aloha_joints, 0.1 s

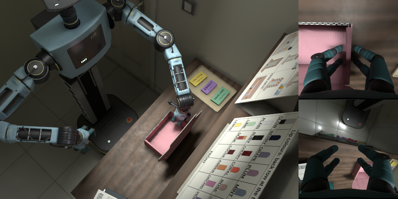R joints 64 88 -71 127 99 -80 -72, 345 -286 1066, -9 25 -96, -31 91 26, 45, tips 19 -31 131, 19 31 131, -19 31 131, -19 -31 131. L joints 74 15 -103 48 90 -66 -55, 577 143 893, 0 0 -100, -1 100 0, 26, tips 19 21 131, 19 -21 131, -19 -21 131, -19 20 131. Torso joints 829. Base. Camera 804 -363 2151, -31 35 -89, 76 65 -1
[1.285, 0.265, -1.798, 0.841, 1.562, -1.157, -0.955, 0.23, 0.019, 0.021, 0.131, 0.019, -0.021, 0.131, -0.019, -0.021, 0.131, -0.019, 0.020, 0.131, 1.114, 1.529, -1.239, 2.212, 1.733, -1.393, -1.253, 0.41, 0.019, -0.031, 0.131, 0.019, 0.031, 0.131, -0.019, 0.031, 0.131, -0.019, -0.031, 0.131, 0.829, 0.000, 0.000, 0.000]

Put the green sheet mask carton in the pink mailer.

[1.333, 0.305, -1.807, 0.922, 1.574, -1.183, -0.919, 0.23, 0.019, 0.021, 0.131, 0.019, -0.021, 0.131, -0.019, -0.022, 0.131, -0.019, 0.020, 0.131, 1.114, 1.529, -1.239, 2.212, 1.733, -1.392, -1.252, 0.41, 0.019, -0.031, 0.131, 0.019, 0.031, 0.131, -0.019, 0.031, 0.131, -0.019, -0.031, 0.131, 0.830, 0.000, 0.000, 0.000]
